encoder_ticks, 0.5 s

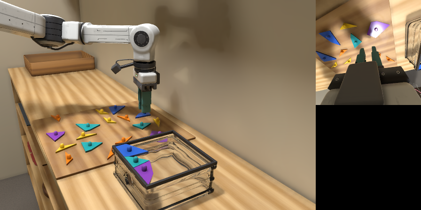R joints -44 72 88 89 -72 -92 -32, 826 -29 104, 0 0 -100, -20 -98 0, 22. Torso joints 441. Base. Camera 422 -757 440, 49 79 -37, 85 -52 2
1543,2871,3049,3060,1223,1006,1679,22,441,0,0,2048

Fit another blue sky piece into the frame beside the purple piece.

1512,2865,3036,2831,1231,1065,1918,22,441,0,0,2048
